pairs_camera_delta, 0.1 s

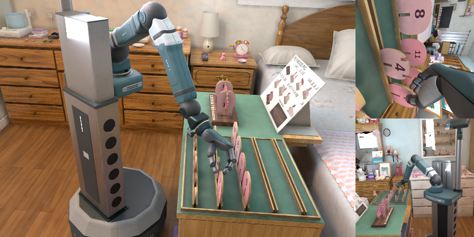R 142 171 956, -7 93 -36, 100 6 -4, 15, tips 15 31 124, 21 61 125, 4 61 125. Base. Camera 706, 3 -87 -49

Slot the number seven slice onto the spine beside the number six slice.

position x=-1 y=+5 z=+4 rotation rx=-0.2 ry=+0.0 rz=-0.1 grip=-7 thumb thumb_x=+0 thumb_y=+3 thumb_z=+0 index index_x=+0 index_y=-5 index_z=+0 middle middle_x=+0 middle_y=-5 middle_z=+0 | base forward=+0 left=+0 turn_left=+0.0
